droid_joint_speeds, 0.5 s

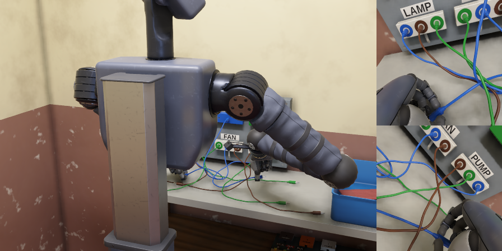R joints 18 50 -49 125 12 -73 51, 441 -198 48, 4 -8 -100, 99 15 3, 0, tips 19 36 106, 19 56 107, 7 45 62, -10 43 55, -22 42 51. L joints 72 37 -122 114 5 -64 138, 463 93 6, 12 -34 -93, -96 -26 -2, 3, tips 18 -34 107, 18 -60 108, 6 -44 74, -10 -41 66, -21 -39 59. Torso joints 760. Base. Camera -971 -456 673, 90 34 -28, 35 -94 -2

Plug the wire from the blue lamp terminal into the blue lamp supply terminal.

[0.00, 0.00, 0.00, 0.00, 0.00, 0.00, 0.00, 1.00, 0.000, 0.000, 0.000, 0.000, 0.000, 0.000, 0.000, 0.000, 0.000, 0.000, 0.000, 0.000, 0.000, 0.000, 0.000, 0.00, 0.00, 0.00, 0.00, 0.00, 0.00, 0.00, 1.00, 0.004, -0.031, -0.021, 0.007, 0.033, -0.022, 0.000, 0.000, -0.006, 0.000, 0.000, -0.004, 0.000, 0.001, -0.005, 0.000, 0.000, 0.000, 0.000]
